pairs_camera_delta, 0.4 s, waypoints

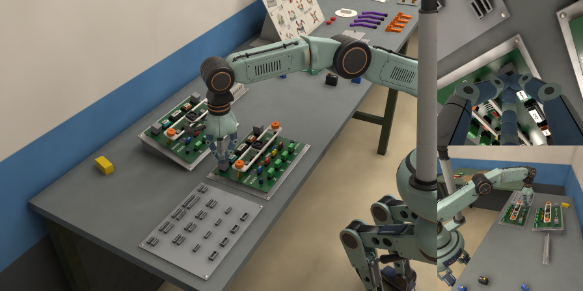R 10 29 1252, 6 81 58, 3 -59 81, 0, tips 0 -8 148, 6 2 147, -7 2 147. Base. Camera 820, -6 -81 -59

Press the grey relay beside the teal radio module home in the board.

position x=+0 y=-14 z=-11 thumb thumb_x=+0 thumb_y=+2 thumb_z=-2 index index_x=-1 index_y=+1 index_z=-1 middle middle_x=+1 middle_y=+1 middle_z=-1 | base forward=+0 left=+0 turn_left=+0.0
